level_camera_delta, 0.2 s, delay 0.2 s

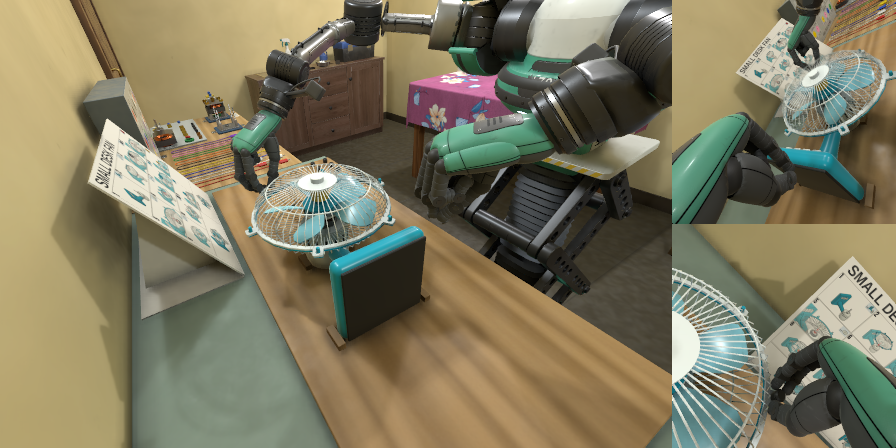R -169 272 550, -3 100 -3, -73 -4 -68, 12, tips 16 33 124, 24 58 125, 6 61 125, -10 43 56, -22 41 51. L 106 210 316, -23 97 10, 91 24 -34, 0, tips 15 -40 124, 17 -52 125, 6 -44 68, -10 -41 60, -21 -40 55. Base. Camera 1246, -5 57 82, 100 9 0

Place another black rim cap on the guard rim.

R500487501500500500509t500496500i500507500m500505500r500498504l500498504 L500500500t501497499i500504499m500500500r500500500l501501500 B500500500
